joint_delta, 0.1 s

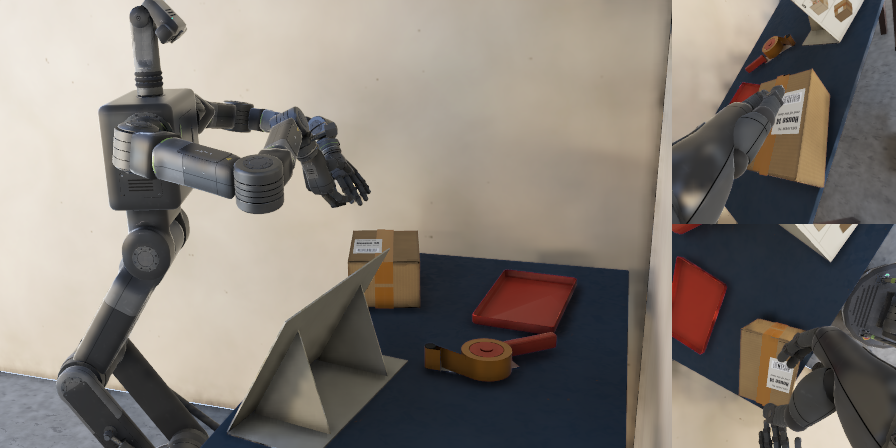R joints 80 34 -76 122 61 -81 -153, 452 -8 1110, 59 72 -37, -4 -43 -90, 54, tips 15 12 124, 24 82 125, 6 82 125, -10 40 66, -22 39 60. L joints 52 72 -60 106 100 -53 -37, 422 284 980, 3 -4 -100, -50 87 -4, 29, tips 55 -104 74, 27 -144 97, 4 -152 105, -17 -145 97, -40 -123 85. Torso joints 377. Base. Camera 494 -1868 1592, -4 95 -30, 100 3 -4

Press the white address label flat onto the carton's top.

R526506524529537473519501t500500500i500500500m500500500r500500500l500501500 L535551544501570427475499t500500500i500500500m500501500r500501501l500500500 B500500500
